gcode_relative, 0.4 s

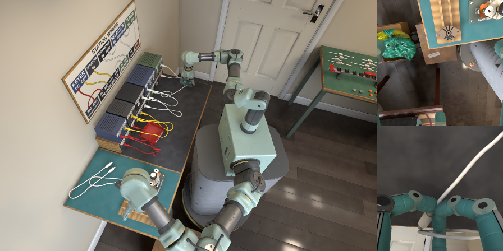R 232 -605 44, 0 0 -100, 70 -72 0, 0, tips 0 -12 131, 0 1 131, -10 4 131. L 458 280 311, 0 0 -100, 0 -100 0, 142, tips 0 82 147, 71 -41 147, -71 -41 147. Base. Camera 352 508 1190, -8 -55 -83, -100 6 5

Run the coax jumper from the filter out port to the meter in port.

T1 G91 G1 X41.9 Y61.2 Z36.6 A-0.9 B-1.4 C15.2 S0.0
T1 M100 (middle) 1.0 0.0 -0.3
